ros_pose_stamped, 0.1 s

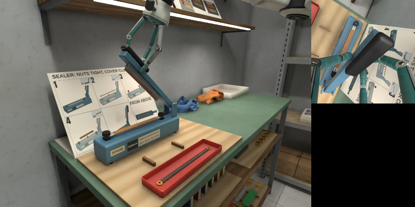R 654 -228 291, 31 26 -91, 95 -15 28, 30, tips 0 -34 203, 14 6 201, -12 7 200. Camera 198 204 342, 63 -73 -28, -76 -65 0
pose: {position: {x: 0.6540, y: -0.2278, z: 0.2915}, orientation: {x: 0.730, y: 0.651, z: 0.209, w: 0.005}}
gripper: {position: 0.0295}
thumb: {thumb_x: 0.0000, thumb_y: -0.0339, thumb_z: 0.2033}
index: {index_x: 0.0137, index_y: 0.0062, index_z: 0.2006}
middle: {middle_x: -0.0124, middle_y: 0.0074, middle_z: 0.2000}

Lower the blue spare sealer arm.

pose: {position: {x: 0.6556, y: -0.1963, z: 0.2540}, orientation: {x: 0.724, y: 0.670, z: 0.138, w: 0.087}}
gripper: {position: 0.0145}
thumb: {thumb_x: 0.0000, thumb_y: -0.0208, thumb_z: 0.2008}
index: {index_x: 0.0071, index_y: -0.0069, index_z: 0.1961}
middle: {middle_x: -0.0033, middle_y: -0.0056, middle_z: 0.1948}
